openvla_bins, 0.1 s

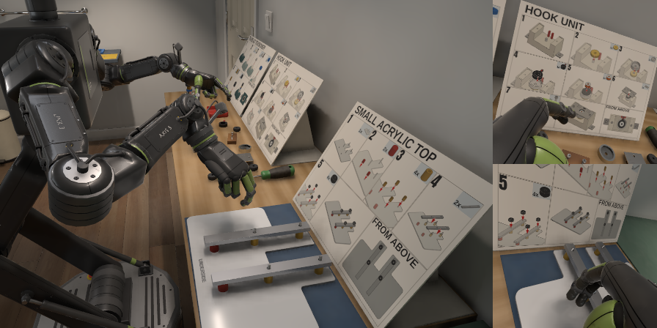R -24 73 846, 7 84 54, 82 26 -51, 37, tips 15 21 124, 24 72 125, 6 73 125, -10 40 66, -21 39 60. L -117 -231 1280, 35 86 -38, -90 20 -39, 96, tips 15 12 123, 24 -105 124, 6 -106 125, -10 -40 66, -21 -39 60. Base. Camera 544, 0 -88 -47

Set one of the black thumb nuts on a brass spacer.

126 125 134 127 115 121 98 128 128 128 128 128 128 128 128 128 128 128 128 128 128 128 128 128 128 128 128 128 255 128 128 128 128 128 128 128 128 128 128 128 128 128 128 128 128 128 128
